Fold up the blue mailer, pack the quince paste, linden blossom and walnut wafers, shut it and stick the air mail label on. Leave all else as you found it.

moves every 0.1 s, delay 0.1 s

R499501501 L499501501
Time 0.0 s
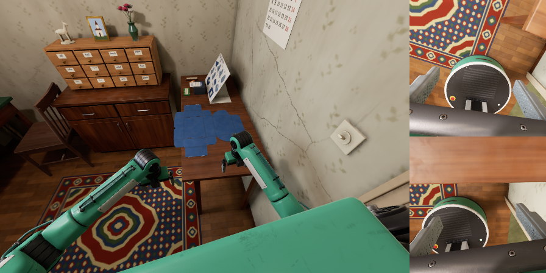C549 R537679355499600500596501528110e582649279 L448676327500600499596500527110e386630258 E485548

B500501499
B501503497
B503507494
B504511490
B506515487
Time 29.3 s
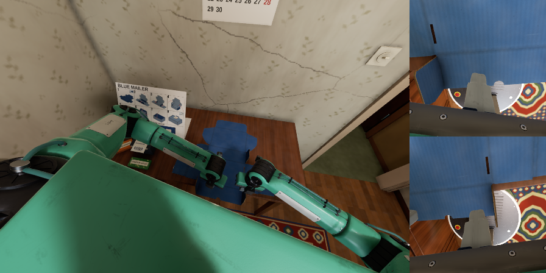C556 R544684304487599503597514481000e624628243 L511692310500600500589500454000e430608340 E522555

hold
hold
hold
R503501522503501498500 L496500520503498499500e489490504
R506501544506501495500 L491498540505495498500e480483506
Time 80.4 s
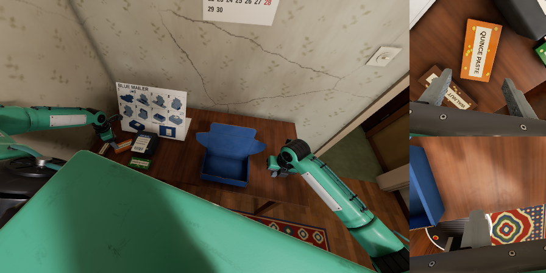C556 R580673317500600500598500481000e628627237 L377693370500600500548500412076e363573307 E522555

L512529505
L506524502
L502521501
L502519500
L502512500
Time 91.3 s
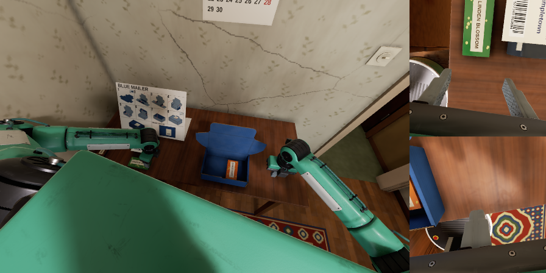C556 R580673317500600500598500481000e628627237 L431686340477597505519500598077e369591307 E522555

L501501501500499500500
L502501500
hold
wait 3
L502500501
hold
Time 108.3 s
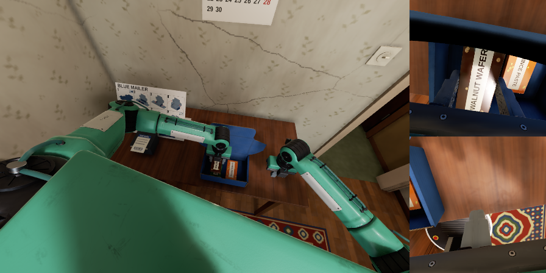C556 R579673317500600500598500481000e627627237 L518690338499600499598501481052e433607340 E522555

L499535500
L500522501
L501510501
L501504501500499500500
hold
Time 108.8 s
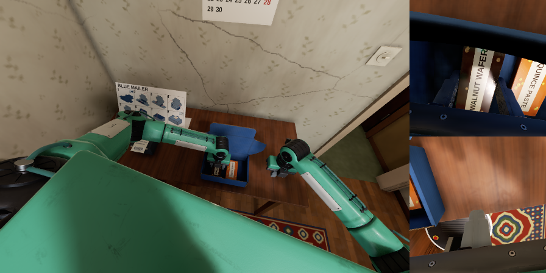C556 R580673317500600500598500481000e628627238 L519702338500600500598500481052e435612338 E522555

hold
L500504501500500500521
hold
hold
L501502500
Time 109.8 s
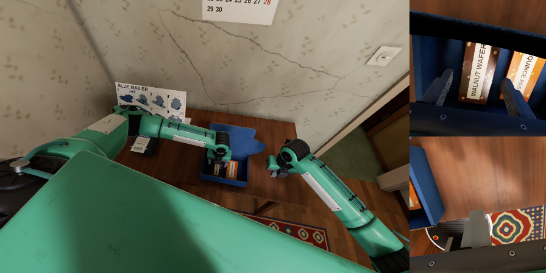C556 R580673317500600500598500481000e628627237 L518687338500600500598500481073e430603342 E522555

L461472497
L445486496
L438493496
L451497497e452482487
L477500498
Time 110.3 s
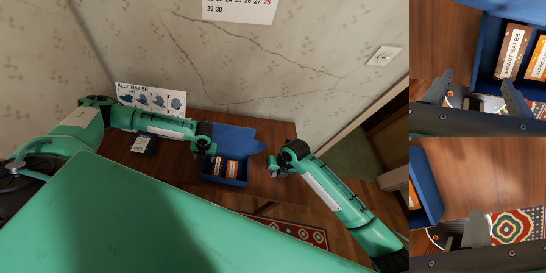C556 R580673317500600500598500481000e628627237 L493675336500600500598500481073e405594338 E522555

hold
hold
hold
hold
hold
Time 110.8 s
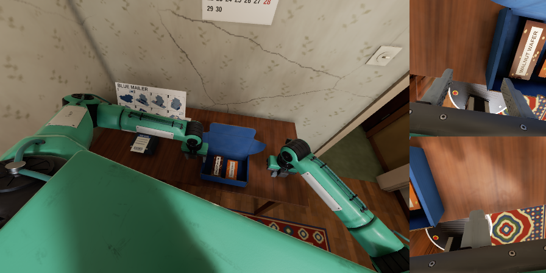C556 R580673317500600500598500481000e628627237 L490674336500600500598500481073e403593338 E522555

L500502501
hold
L501502501
hold
hold
Re503495504
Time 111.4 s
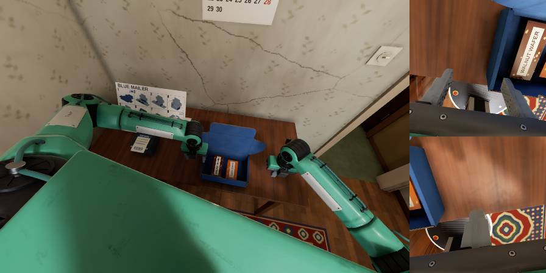C556 R580673317500600500598500481000e628627237 L490675336500600500598500481073e403593338 E522555

Re510487508
Re515481511
Re515480511
hold
hold
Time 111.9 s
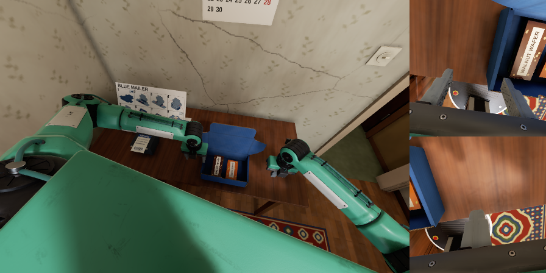C556 R580673317501600500598499481000e634619241 L490675336500600500598500481073e403593338 E522555

hold
hold
R500498503500498500540 L503502500500500499467
R492482512500486500500e500491520 L510505498498500490500
R484464521500474500500e499483535 L518507495496500480500
R481454526500468500500 L521508494495500476500
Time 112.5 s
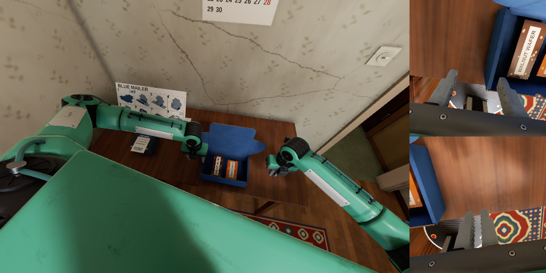C556 R577667320500600500600500495032e634615248 L492676335509600498598490481040e399594335 E522555

R480453527500466500500 L522509494495500474500
R481455526500467500500 L523509494495500474500
R480455526500467500500 L522508494495500476500
R477459527499466500500e485472545 L515504497497500485500
R473463528499466500500e485462547 L506502500500500494500
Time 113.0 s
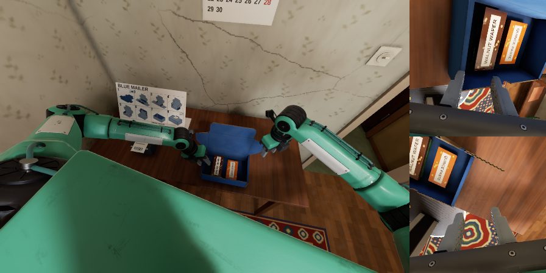C556 R566642334500600501584499555040e630602270 L504680332551585490584448484040e392598328 E522555

R468470529500467500500e480463546
R464475530501467500500
R459480531500467500500
R458486530500469500500 L501502500
R464504523500477501500 L501508500
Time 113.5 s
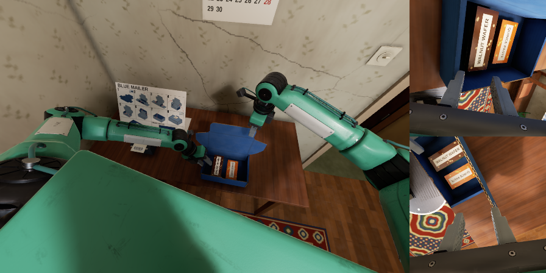C556 R546627349501600500536499593040e614587291 L504679332553584490583446484040e392598327 E522555

R473521515500486501500 L502513500
R481531509501494500500 L502514500
R487532505 L502512500
R493522502 L500510500
R499509502
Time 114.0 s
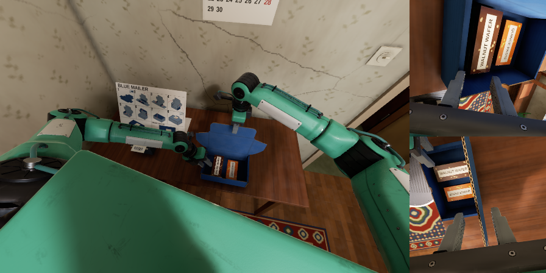C556 R533638355501600501519499598040e605592295 L505683332553584491583446484038e393600328 E522555

hold
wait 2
R501502501
hold
R501501502 L501509500
hold
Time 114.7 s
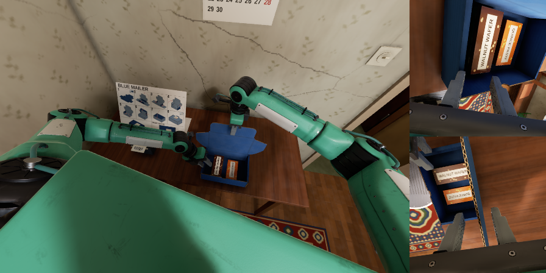C556 R533638356500600501519499598040e605592295 L505683332553584490583446484038e393600328 E522555

hold
hold
R502502501500500500492
hold
R502502501499500500492
hold
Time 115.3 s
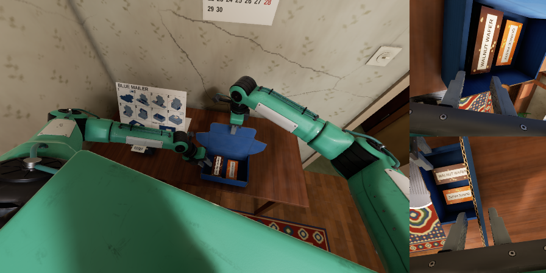C556 R533638356501600501519499598024e605592295 L505683332553584490583446484038e393600328 E522555

R501502502500500501492
hold
R502502501500500500493
hold
R501501501500500500497
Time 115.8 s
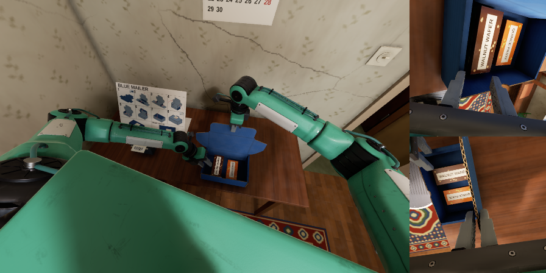C556 R533638356500600501519499598008e605592295 L505683332553584490583446484038e393600328 E522555

hold
R501502501500500500497
hold
R501502499507500499500
R500502496518500496500
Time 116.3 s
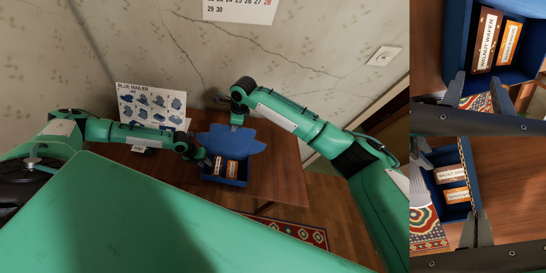C556 R533638356501600502518498598002e606592294 L504683332553584490583446484038e393600328 E522555

R500504493527501495500
R500505492530501494500
R500506493530500494500
R500508495531500494500
R499509495531500494500e501511493
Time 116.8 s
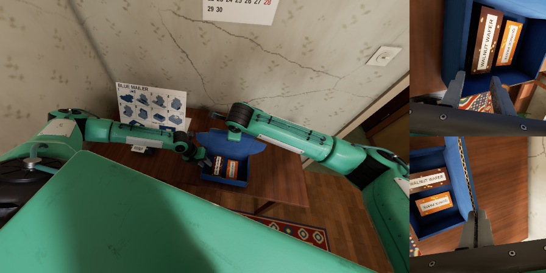C556 R532640351509586550516449585002e615597287 L505683332553584490583446484038e393600328 E522555

R500510495530500494500
R500511497530501494500
R500511498529501494500
R500512498529501494500e486519496
R501513500530501494500e483519497
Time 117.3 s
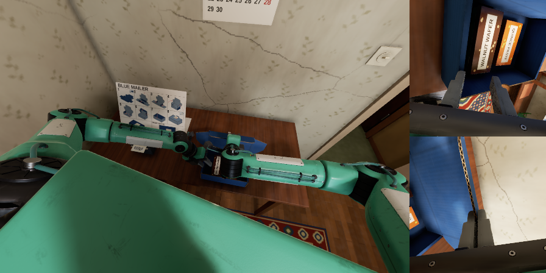C556 R531644348517545588508410544002e613606282 L504683332553584490583446484038e393600328 E522555

R501513501530501494500e480519498
R502513502529501494500e477519499
R502513503529501494500e474519500
R502512504529501494500e473525495
R501510504523501495500e478525490
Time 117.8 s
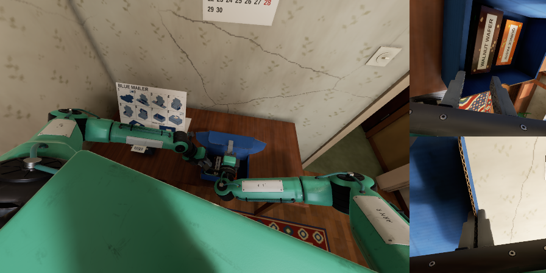C556 R531650347518489598498401489002e603617280 L505683332553584490583446484038e393600328 E522555

R502505503511501498500e487515493
R502502502
R502501502501501500500
hold
hold
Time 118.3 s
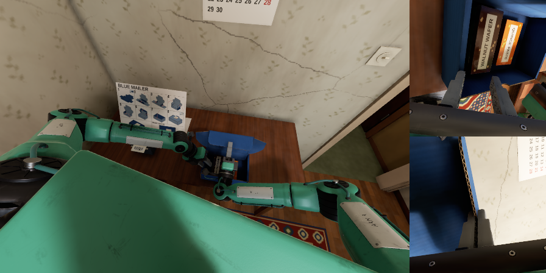C556 R531652348517474595495403474002e601620277 L504683332553584490583446484038e393600328 E522555

R502500501497500501538
R501499498493500502500
R498501483492500502500
R499504468491500502500e508504491
R515502459487499503500e525497485
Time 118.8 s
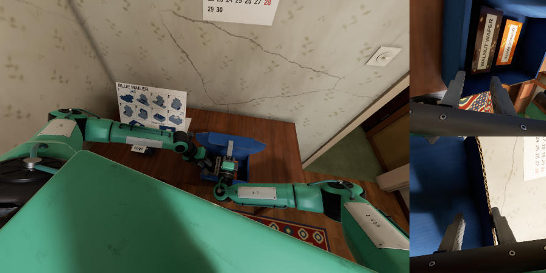C556 R530651342517484597497401484040e605620275 L505683332553584490583446484038e393600328 E522555

R535499459483498505500e546487478 L501507500
R551499471476495509500e563470474 L501497500499499500500
R560499483468493513500e574451470 L499484501501501500500
R561497489465492514500e574435466 L483477506507512500500
R559497490465492514500e566426462 L465477512514524500500
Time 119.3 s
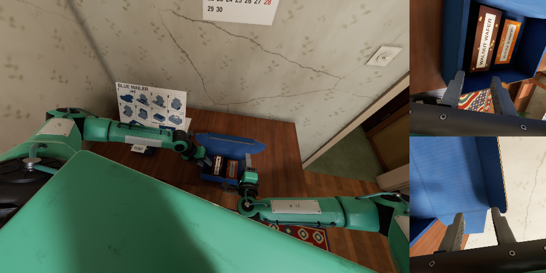C556 R552650326508530595511405529040e639599259 L503678332553584490582446481040e389595327 E522555

R550497497467492514500e549425469 L461479514516528499500
R542498504469493513500e533428480 L466480514515528500500
R535498512472494512500 L474481516513525500500
R525498519477495510500 L485482518511521500500
R517499522481496508500 L493483518510518500500
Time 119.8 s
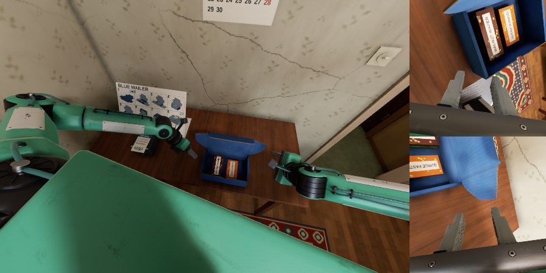C556 R575648328485575564523439576040e656564250 L485667340549587489561457433040e379580325 E522555

R513499523482496507500 L496483518510517500500
R511499522482496507500 L495482518509517500500
R505501520484497507500e478458536 L496482518509516501500
R501504520485497506500e481480529 L498483518509515500500
R499506519485497505500e487502521 L500484517508515500500
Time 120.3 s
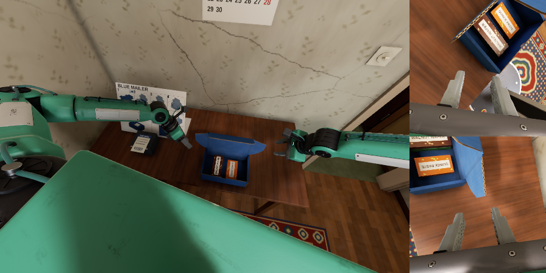C556 R579647339471588538522468592040e648544266 L482656349545589490536472411040e377575325 E522555

R497505518485497506500e491518516 L500484517508515500500
R491511517485497507500 L507486520512520500500
R483519516484496507500 L516490524516527500500
R480525513488497505500 L523502521515527500500e520503517
R484527508 L527515514511521500500
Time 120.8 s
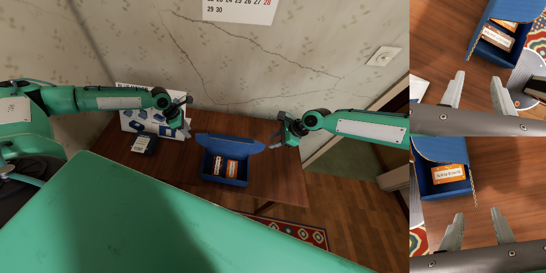C556 R573652348460591510518497598040e640558277 L485649360543590492498493400040e383574331 E522555

R492520502 L524523505507512500500
R498509499 L518526499
L510519498
R501502501 L504509500500500500500
hold
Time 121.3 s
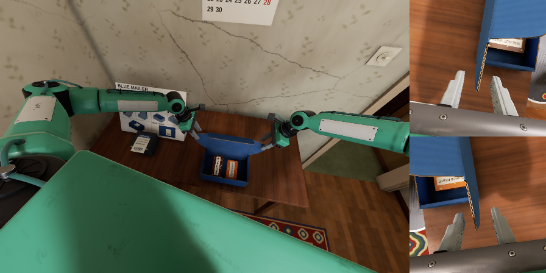C556 R570658349459591508518499598040e638561279 L494659361542591494483501402040e390580335 E522555

hold
R502502500500500501500
hold
L502501500
L503501500
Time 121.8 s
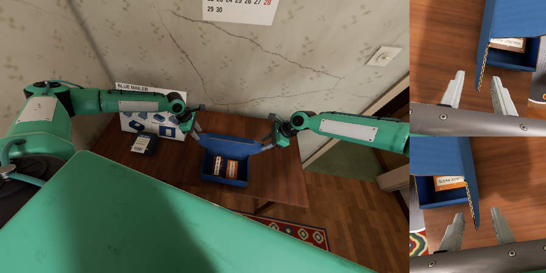C556 R570659349458591508518499598040e638562278 L494659361542591493483501402040e390580335 E522555

hold
hold
R501501500500500500492 L501502501500500500492
L500502502
R501502501500500500492 L500502501500500500492
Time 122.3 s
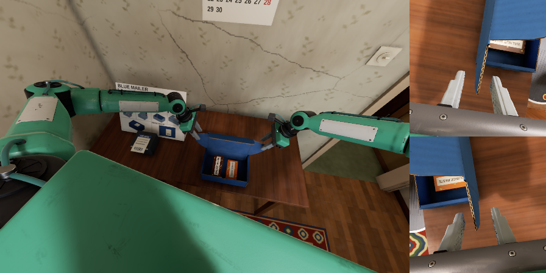C556 R570658349459591508518499598032e638562278 L494659361542591493482501402032e391580335 E522555

R501502500500502500500 L501501500500498500500
R500502496500513500492e501486500 L501501495500488500492
R499502491500524500500e503480498 L501501491500477500500
R497501489501527501493e502480499 L501502488501474499493e487508487
R496502489502525501500e501485500 L502502488502475498500e487519483
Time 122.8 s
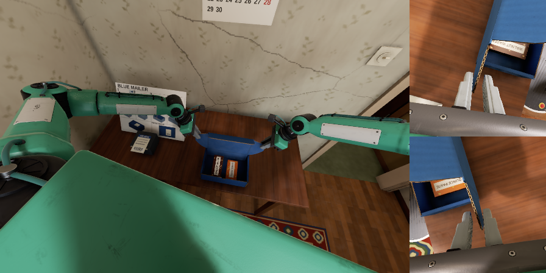C556 R569659346462591518540499592010e639556277 L494659359542591503505501400008e387582332 E522555

R495503490502524501496e503497496 L503502489503475498497e490523483
R493503490503525501500e510518487 L504503489503474498500e493512490
R494504490504527501497e514541478 L505504488503473498497e498518489
R494505490505529501500e511548478 L506505486504472498500
R492506489507533502500 L508506484505467496500
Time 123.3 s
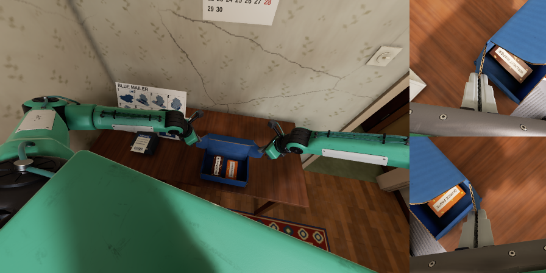C556 R565659340475589539577494563002e645568269 L495660352538588528550506414002e387594326 E522555

R488508489509539504500 L510507483507462493500
R486509489511542505500e484561493 L512508483508460491500
R485510490512542507500e474561499 L514509483509459489500
R485511491514538508500e469558500 L514510485510462488500
R486512491515534508500e466555499 L512512486511466487500
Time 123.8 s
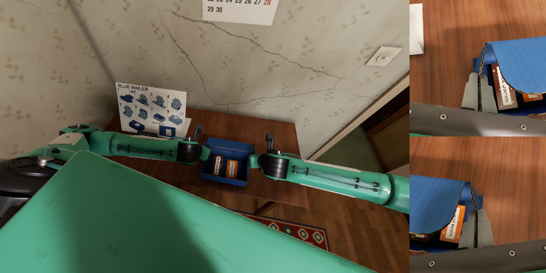C556 R557662334505577563600496496002e636599264 L501662343517577561595504469002e403621317 E522555

R491517489519523505500e472546493 L507516486516478489500e518531475
R496522485524510499500e481538484 L502521483522491492500e503520476
R499525483526501495500e485532481 L498524483525499495500e496513477
R500527484525499494500e485528483 L497525485525502496500e497512479
R501526488522499495500e483525487 L498524489523503497500e499510483
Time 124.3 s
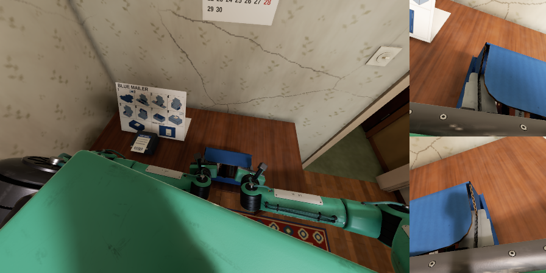C556 R553670327521546586596508472002e627618257 L502671335510546588599492493002e409633305 E522555

R502524491519499495500e483521491 L499522492520502498500e503509487
R502517495512499496500 L500515495513501499500
R502509498 L501507498505501500500
R502505500500501500500 L502502501501501500500
hold
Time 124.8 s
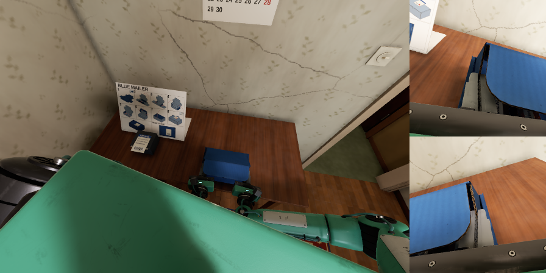C556 R552677324521522595597508476002e622624254 L501679332513523597599492489002e411636301 E522555

hold
R502503500499500500540 L501501500
R502503500499500500540
R502503501499500500540
R501502501499500500521
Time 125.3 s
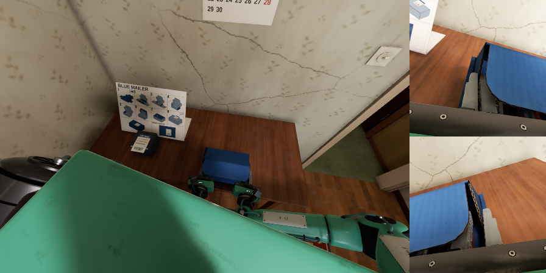C556 R552678323522522595597508476038e622624254 L501679332513523596599492488002e411636301 E522555

hold
hold
R502500497
R505497485498498497500
R511492474495493490500
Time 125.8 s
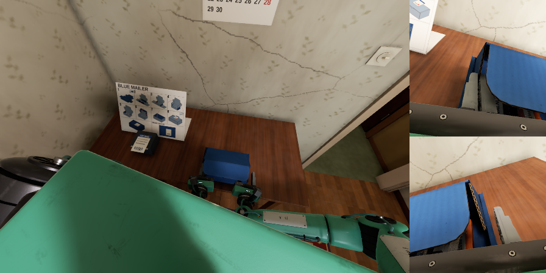C556 R553677322522523595597507476048e624623252 L501679331513523596599492488002e411636301 E522555

R522487470489486479500e535469495
R527481475484481470500e541454502
R516473484482479466500e534455504
R499466494481479465500e520463511
R483464502481478465500e503466532
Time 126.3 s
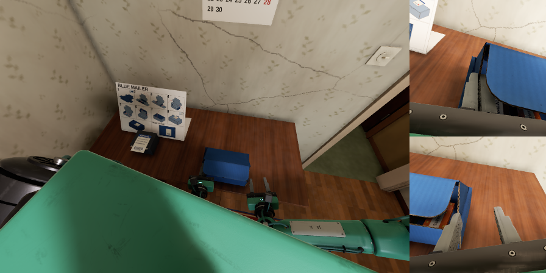C556 R560666309508540591591460510048e641603252 L501678332513523596599492488002e410636301 E522555

R472469510482478465500e486468554
R465482518482478466500e467471568
R460494524481478466500e453471574
R457501528481478465500e440472573
R462507526484481469500e440478559
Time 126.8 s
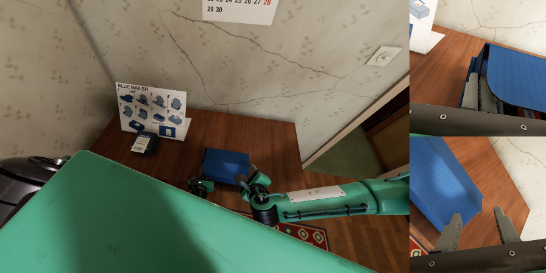C556 R543655317507564576537427558048e624586285 L501679331513523596599493488002e411636301 E522555

R479517517490490483500e460494531
R496522509496497495500
R504516503
hold
hold
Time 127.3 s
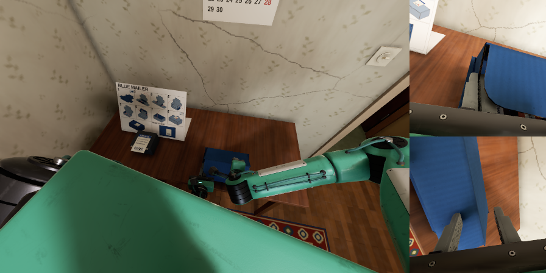C556 R535661324512571569512429570048e615586292 L501679331513523597599493488002e411636301 E522555

hold
L501501501500500499514
R501502500
hold
hold
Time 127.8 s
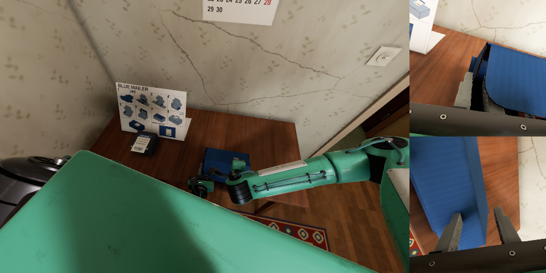C556 R535661323512571569512429570048e615586292 L501679331513522597599492488016e411636301 E522555

R501503501500500500500 L499500498499500500500
L492497489498500501500
L481494486494500501500
L464493497485501502500e455471507
R502503501 L455494515477503503500e443453518
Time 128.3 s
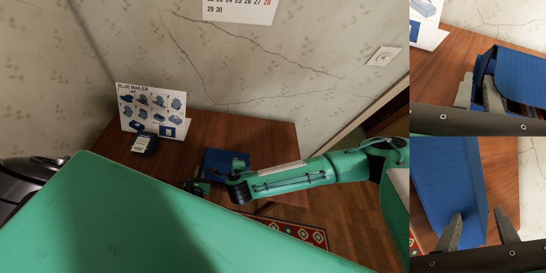C556 R535661324512571569512429570048e614586293 L492676328514533593599492488016e401631301 E522555

L466496533472504504500e450446526
L485498545471504504500e467449531
L503500552472504503500e486458533
L515503553473504503500e501468533
L524505549473504503500e514477534
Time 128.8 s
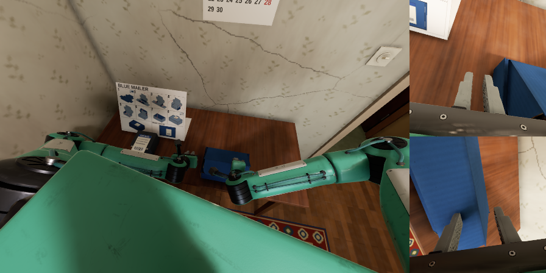C556 R536662323512571569512429570048e615586292 L486675351517575564598491485016e389609317 E522555

L532507542473504503500e526485534
L541510528473504503500e538495532
L549512517474503503500e548501530
L553514509474503503500
L554514506476504503500
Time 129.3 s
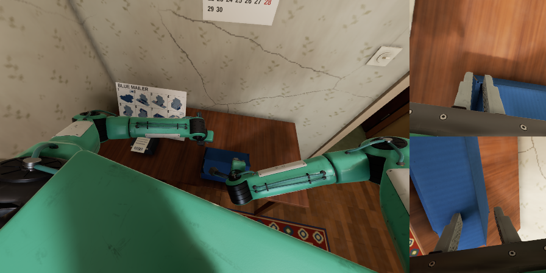C556 R535661323512571569512429570048e615586292 L508680365515597521598488484016e413607334 E522555

L552515502480503502500
L547516498485502502500
L541517494492501501500
L537517491
L535518489500500500500
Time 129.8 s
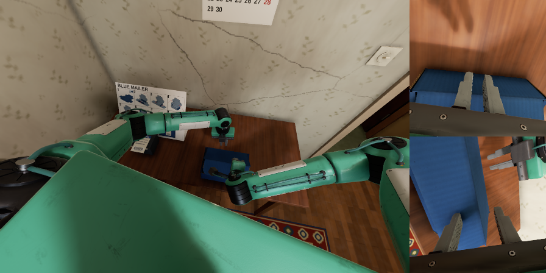C556 R535661323512571569512429570048e614586292 L531688364514599498598486483016e439613337 E522555

L531515490e526505497
L518509495
hold
hold
hold
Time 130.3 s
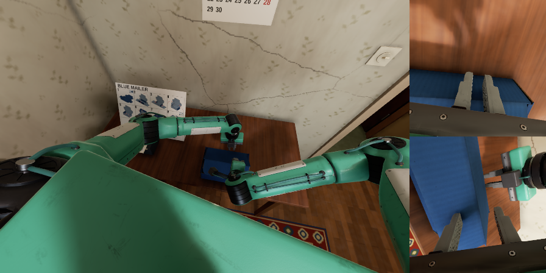C556 R535662323512571569512429570048e614586292 L539692361514599498598486483016e447615336 E522555

hold
L500502494
R501503501 L499502488
R502507503 L499502490
R502512506
